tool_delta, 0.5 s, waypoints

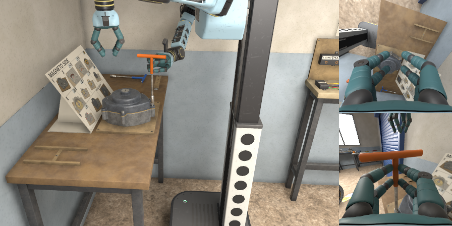R -68 414 1181, -45 -3 -89, -89 1 45, 7, tips 19 -11 130, 19 12 131, -19 12 131, -19 -11 131. L -202 289 974, 0 100 0, -98 0 -19, 23, tips 19 20 131, 19 -20 131, -19 -20 131, -19 20 131. Base. Camera 1520, 0 47 88, 100 0 0

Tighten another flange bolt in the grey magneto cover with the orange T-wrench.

R498500500501499500493t500512495i500479489m500479489r500521489 L500500500500500500501t500500500i500500500m500499500r500500500 B501500500
